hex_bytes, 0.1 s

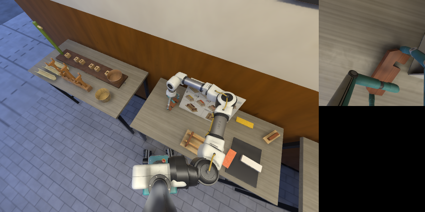R 92 993 522, -2 100 3, 74 4 -68, 131, tips 0 53 155, 71 40 200, -70 40 200. Base. Camera 1019, 0 90 43, 100 0 0

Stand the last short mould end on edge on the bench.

7B17F27B19C58098065708008008008008008008008008008027FB801
